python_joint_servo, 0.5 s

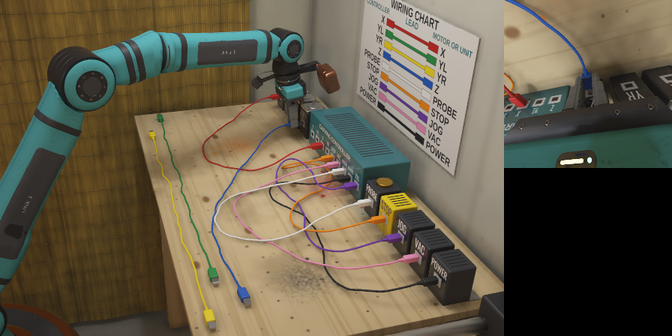R joints -25 29 68 -3 75 20, 894 380 888, 15 1 -99, -11 99 0, 16. Camera 518 -1137 1587, 15 87 -48, 99 -17 0
arm.servo_j([-0.440, 0.511, 1.180, -0.052, 1.305, 0.344])
arm.gripper.move(0.016)

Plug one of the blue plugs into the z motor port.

arm.servo_j([-0.434, 0.544, 1.126, -0.051, 1.325, 0.336])
arm.gripper.move(0.000)
